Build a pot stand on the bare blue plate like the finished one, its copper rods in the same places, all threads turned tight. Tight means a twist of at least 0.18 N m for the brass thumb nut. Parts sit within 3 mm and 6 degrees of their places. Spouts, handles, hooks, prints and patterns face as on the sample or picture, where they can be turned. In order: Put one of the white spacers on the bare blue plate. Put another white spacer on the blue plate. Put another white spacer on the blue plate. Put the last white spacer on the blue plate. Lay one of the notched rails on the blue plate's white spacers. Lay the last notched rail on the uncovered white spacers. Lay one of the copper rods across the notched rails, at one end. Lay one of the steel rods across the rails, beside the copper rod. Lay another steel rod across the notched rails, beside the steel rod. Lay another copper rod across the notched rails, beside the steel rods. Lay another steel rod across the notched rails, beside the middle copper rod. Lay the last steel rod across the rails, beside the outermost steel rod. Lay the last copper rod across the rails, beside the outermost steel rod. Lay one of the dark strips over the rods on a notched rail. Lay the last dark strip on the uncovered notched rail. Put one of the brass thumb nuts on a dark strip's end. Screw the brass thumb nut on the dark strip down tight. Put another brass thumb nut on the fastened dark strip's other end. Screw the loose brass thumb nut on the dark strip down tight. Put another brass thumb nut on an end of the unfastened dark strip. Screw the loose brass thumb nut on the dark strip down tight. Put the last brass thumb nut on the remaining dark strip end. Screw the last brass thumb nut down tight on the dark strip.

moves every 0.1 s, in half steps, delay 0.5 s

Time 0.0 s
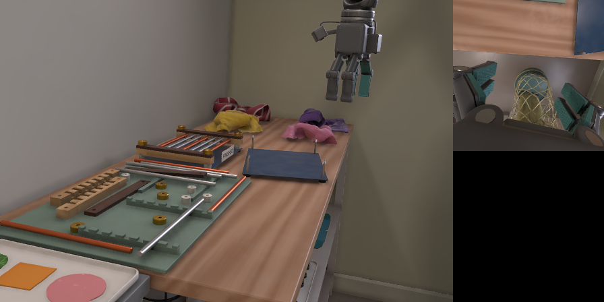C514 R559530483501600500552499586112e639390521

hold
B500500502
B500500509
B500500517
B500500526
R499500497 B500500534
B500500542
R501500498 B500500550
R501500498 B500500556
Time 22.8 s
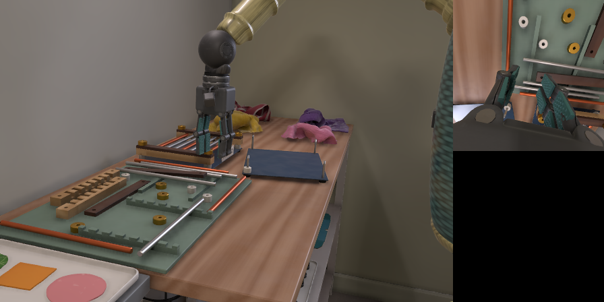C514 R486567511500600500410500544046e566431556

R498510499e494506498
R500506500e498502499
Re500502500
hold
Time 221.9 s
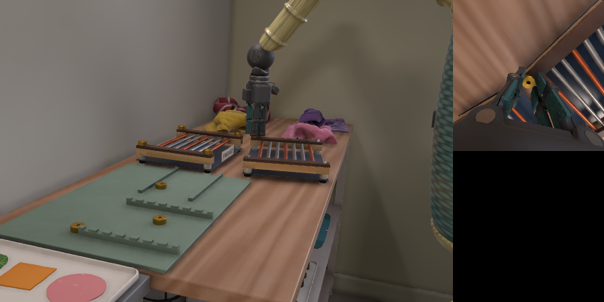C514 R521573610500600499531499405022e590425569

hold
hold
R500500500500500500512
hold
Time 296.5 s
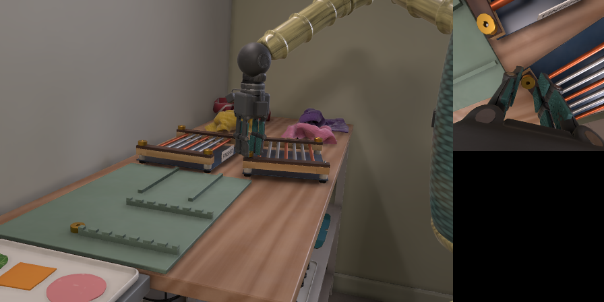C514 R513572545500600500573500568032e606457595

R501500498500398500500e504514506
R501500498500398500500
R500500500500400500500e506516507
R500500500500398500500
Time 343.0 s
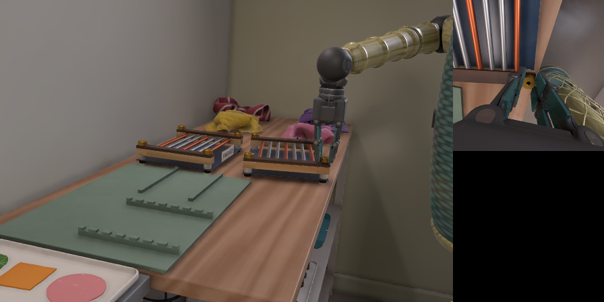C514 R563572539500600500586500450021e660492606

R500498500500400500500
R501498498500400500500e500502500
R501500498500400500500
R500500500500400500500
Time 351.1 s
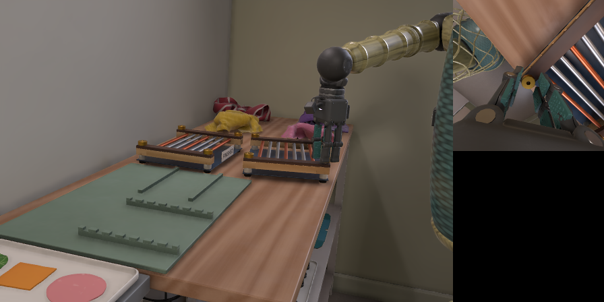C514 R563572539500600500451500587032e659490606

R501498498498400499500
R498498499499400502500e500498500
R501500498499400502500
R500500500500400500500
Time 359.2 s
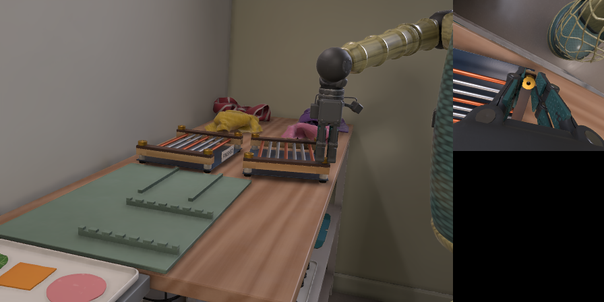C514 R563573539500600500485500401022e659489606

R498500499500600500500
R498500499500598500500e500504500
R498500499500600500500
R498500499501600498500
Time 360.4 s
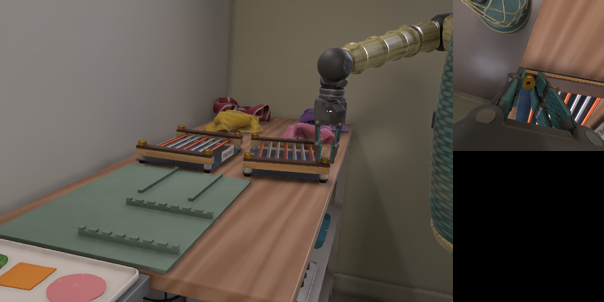C514 R563573539499600500409499541022e660490606

R500500500501600498500
R500500500501600498500
R500500500501600498500e497504501
R500500500501600498500
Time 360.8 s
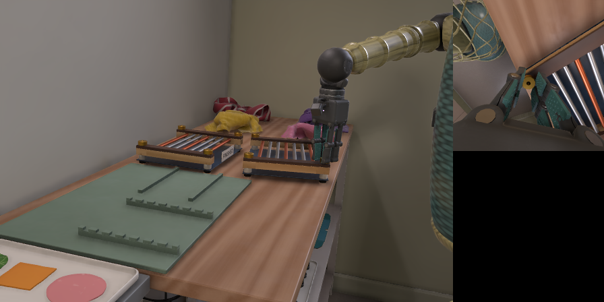C514 R563573539499600500463500593022e660490606

R500500500501602498500
R500500500501600498500
R500500500501600498500e500508500
R500500500501600498500
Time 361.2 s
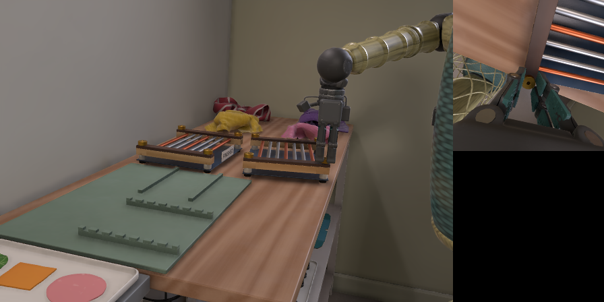C514 R563573539500600500537500593022e660491606

R500500500501600498500
R498500499501600498500
R498500499501600498500
R498500499501598498510e499504504
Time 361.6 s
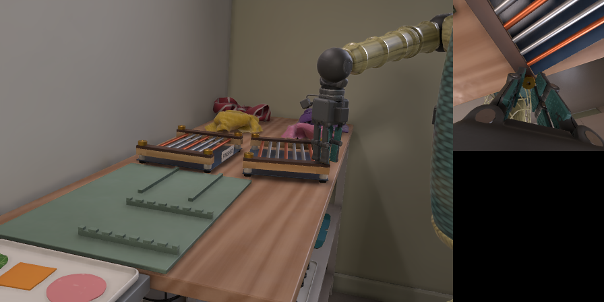C514 R563573539500600500591500541022e660492606

R500500500500570500509
hold
R500500500498476499500
R498500499498430499500
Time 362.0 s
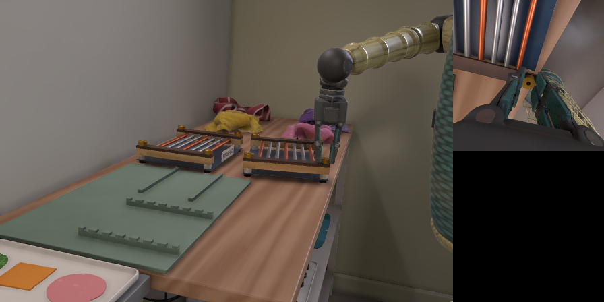C514 R563573539500600500594501466022e660491606

R498500499500406500500
R501498498500400500500e500500500
R501498498500398500500
R501500498500398500500
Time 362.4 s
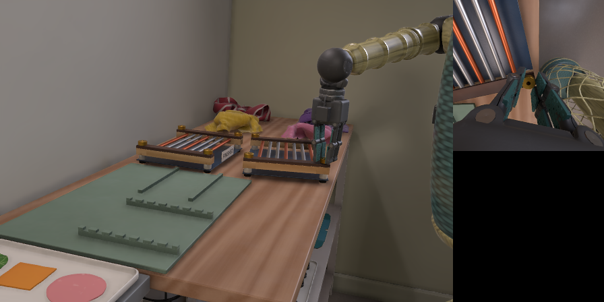C514 R563573539500600500584500446027e660492606

R501500498500400500500e498500499
R499498497500400500500
R500498500500400500500
R500500500500400500500e498502499
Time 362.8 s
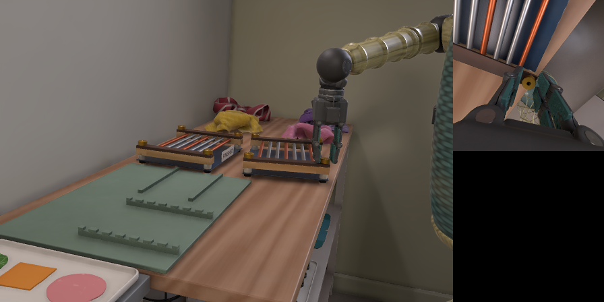C514 R563573539500600500599500517031e660492606

R499500497500400500500
R499500497500400500500
R500500500499400502500
R500498500499400502500e503498499
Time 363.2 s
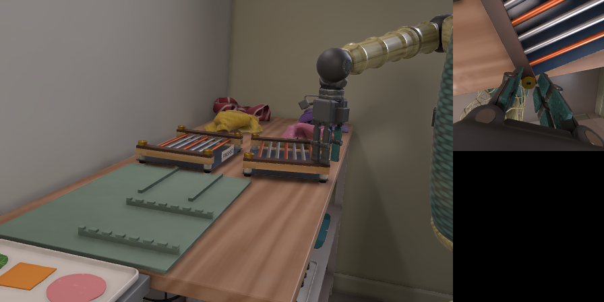C514 R563573539500600500559500581031e660491606

R500498500500400500500
R498500499500400500500e497502501
R499500497500400500500
R501500498500400500500
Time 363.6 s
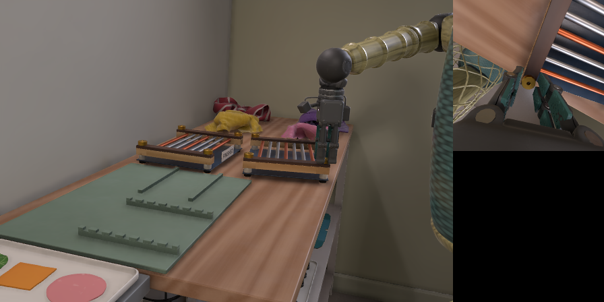C514 R562573539500600500496500600031e659491606

R501500498500400500500
R498498499500400500500e502504501
R500498500500400500500
R501500498500400500500
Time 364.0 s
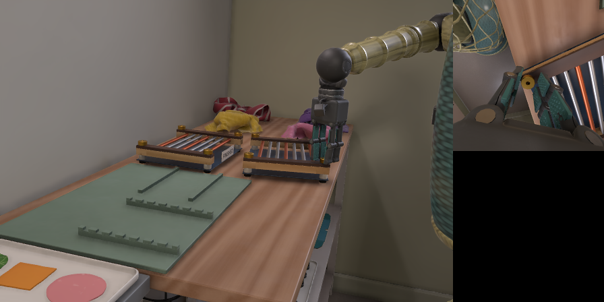C514 R562573539500600500422500562031e659490606

R501500498499400502500
R501500498498400499500
R498498499500400500500e497500501
R498500499500400500500
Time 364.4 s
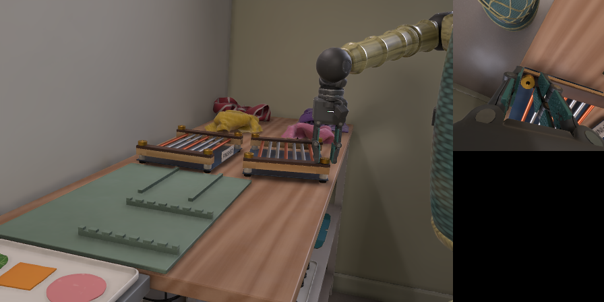C514 R563573539500600500400500491031e659490606

R500500500500400500500
R501500498499420502483
R501498498499460502500e505504498
R500498500500490500500
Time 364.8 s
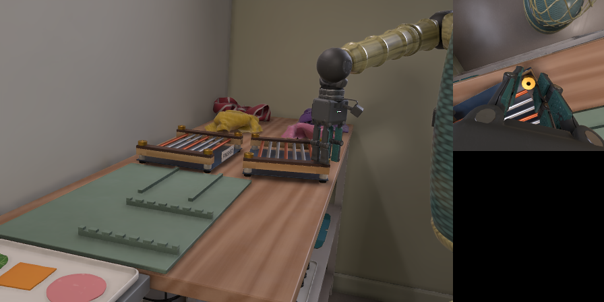C514 R562573539500600500435500424031e659489606

hold
hold
hold
R498500499500500500490
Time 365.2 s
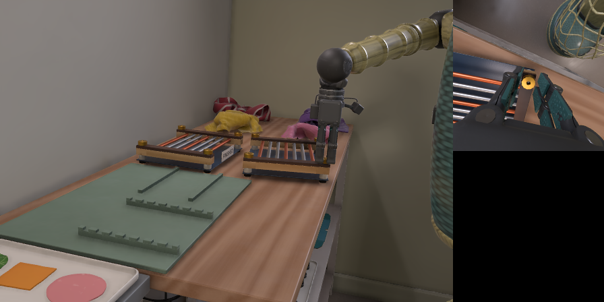C514 R563573539499600500484500401022e659489606

hold
hold
R500500500500544500500
R500500500500586500500e501504498
R500500500501598498500
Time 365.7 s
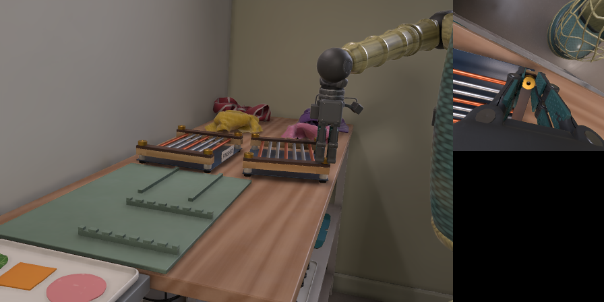C514 R563573539500600500485500401022e659489606

R500500500501600498500
R498500499500600500500e500504500
R498500499500600500500
R500500500501602498500
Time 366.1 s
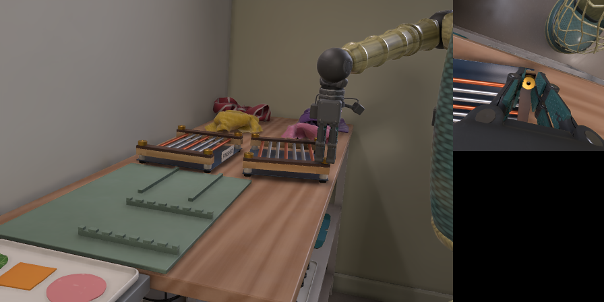C514 R563573539500600500455500411022e659489606

R500500500501600498500e499502502
R500500500501600498500
R500500500501600498500e497504501
R500500500501600498500
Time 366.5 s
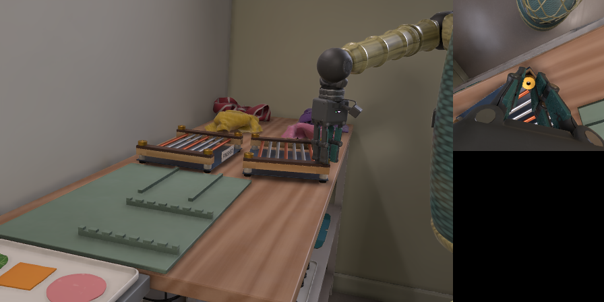C514 R563573539500600500406500467022e660489606

R500500500501600498500
R500500500501600498500e497500501
R500500500501600498500
R500500500499600497500e498506499
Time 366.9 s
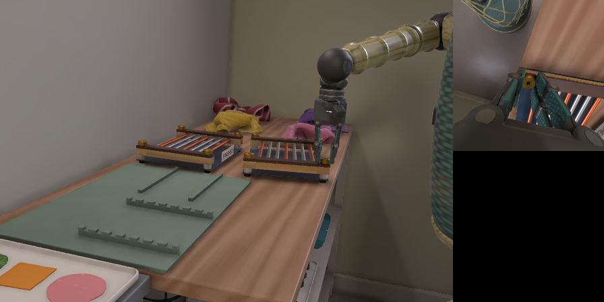C514 R563573539499600500409499541022e660490606

R500500500499600497500
R500500500499600497500
R500500500501600498500
R500500500501600498500e499506502
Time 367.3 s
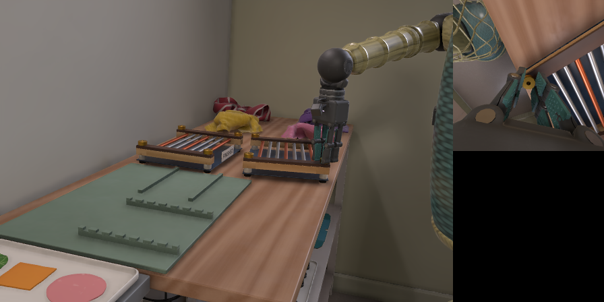C514 R563573539499600500463499593022e660490606

R500500500500600500500
R500500500500600500500
R500500500500600500500
R500500500500600500500e501506498
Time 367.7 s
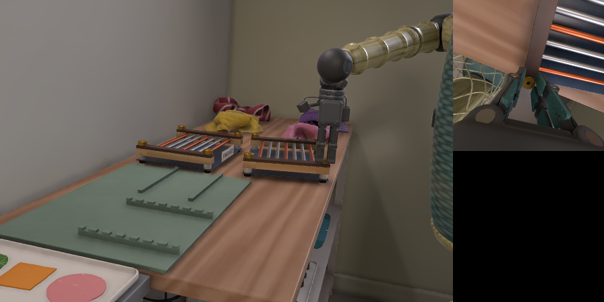C514 R563573539500600500538500593022e660490606

R500500500501602498500
R500500500501600498500
R500500500500600500500e500500500
R500500500501598498510
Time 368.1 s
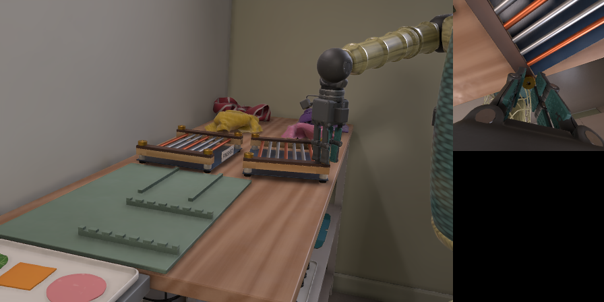C514 R563573539500600500591500541022e660491606

R500500500501570498500
hold
R499498497500474500500e502508501
R499498497499428502500
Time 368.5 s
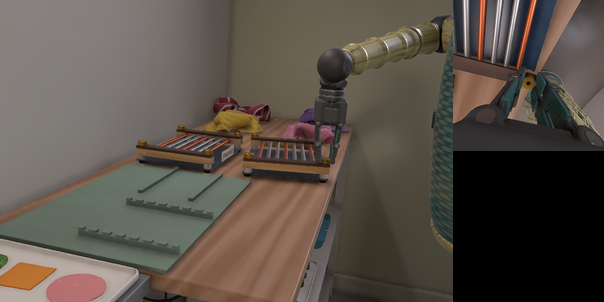C514 R563573539499600500594501466022e660492606

R501498498498406499500
R500498500500400500500
R498500499500400500500
R501500498500400500500e498504499
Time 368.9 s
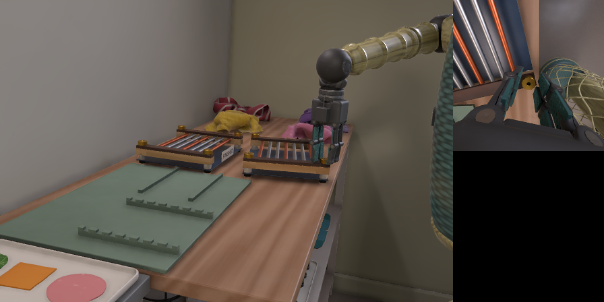C514 R563573539500600500584500446032e660492606

R501500498500400500500
R500500500500400500500
R498498499500400500500
R499500497500400500500e499500502
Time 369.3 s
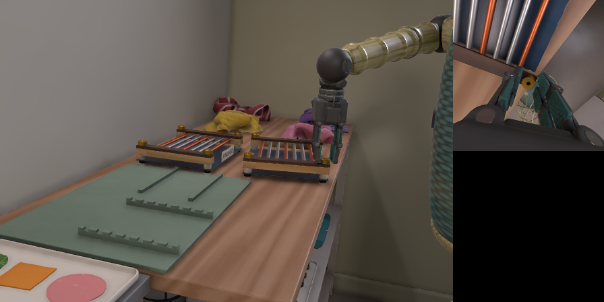C514 R563573539500600500598500517032e660491606

R501500498500400500500
R500500500498400499500
R500500500498400499500
R498498499499400502500e503502499
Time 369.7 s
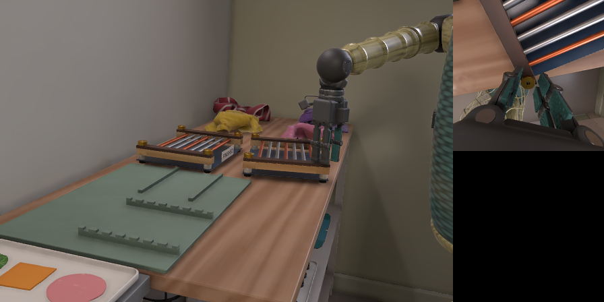C514 R563573539500600500559500580032e659491606

R499498497499400502500
R501500498500400500500
R500500500500400500500e500500500
R501500498500400500500
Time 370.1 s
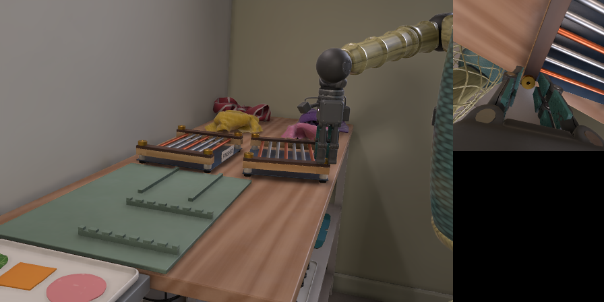C514 R563573539501600500487500599032e659490606

R501500498499400502500
R498498499499400502500e500498500
R498498499500400500500
R500500500500400500500
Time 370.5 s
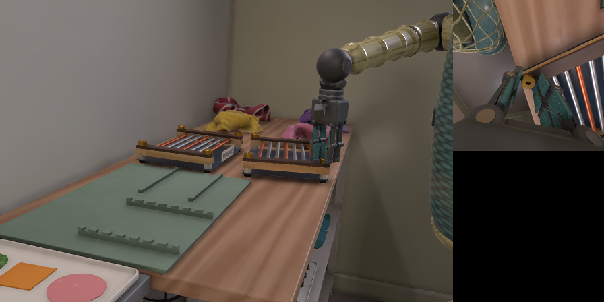C514 R562573539500600500422500563032e659490606

R501500498500400500500e500502500
R501498498500400500500
R501500498500400500500
R498500499499400502500e503500499
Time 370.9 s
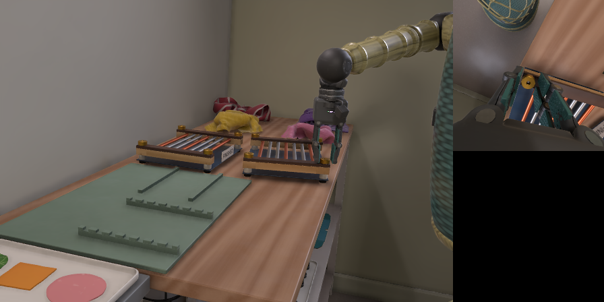C514 R562573539500600500400500491032e659489606

R498498499499400502500
R500498500500420500483
R501500498500460500500
hold
